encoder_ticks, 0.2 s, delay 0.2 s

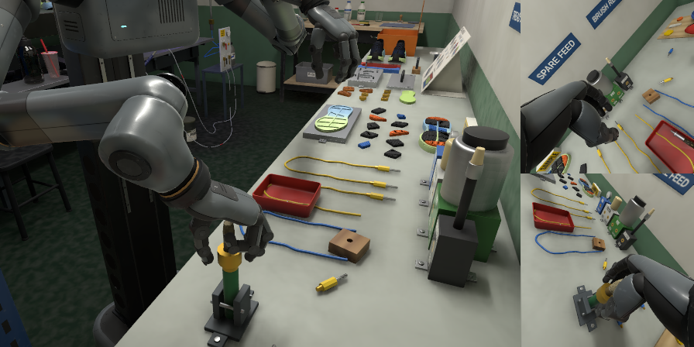R joints 22 45 -22 97 72 -72 -33, 563 -225 134, -8 0 -100, 50 87 -4, 43, tips 17 17 124, 26 77 125, 6 76 125, -13 40 67. L joints 16 52 -23 144 31 -97 55, 469 185 305, 0 0 -100, -100 0 0, 34, tips 17 -22 123, 26 -72 124, 6 -72 124, -13 -40 67. Torso joints 809. Base. Camera 881 -530 487, -57 68 -46, 76 65 0
2294,2556,1802,3155,2867,1228,1670,43,17,17,124,26,77,125,6,76,125,-13,40,67,2225,2640,1790,3684,2396,948,2676,34,17,-22,123,26,-72,124,6,-72,124,-13,-40,67,809,0,0,2048

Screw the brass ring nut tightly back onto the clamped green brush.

2508,2498,1719,2875,3068,944,1070,43,17,17,124,26,77,125,6,77,125,-13,40,67,2226,2640,1790,3686,2397,946,2677,34,17,-22,124,26,-72,124,6,-72,124,-13,-40,67,808,0,0,2048
